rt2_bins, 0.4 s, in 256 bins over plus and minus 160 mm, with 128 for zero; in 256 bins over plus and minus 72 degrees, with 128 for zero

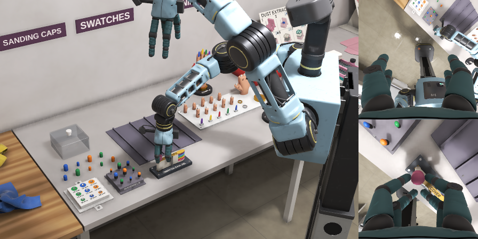R 507 -53 75, 0 0 -100, 14 -99 0, 25, tips 19 -21 131, 19 20 131, -19 12 131, -19 -9 131. L 454 142 624, 0 0 -100, 0 -100 0, 112, tips 19 66 131, 19 -66 131, -19 -66 131, -19 66 131. Base. Camera 130 1310 1168, 19 -81 -55, -97 -25 3

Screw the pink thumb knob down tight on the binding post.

0 128 128 128 128 128 128 244 128 145 120 128 104 116 128 106 114 128 149 113 128 128 128 128 128 128 0 128 128 128 128 128 128 128 128 128 128 128 128 128 128 128
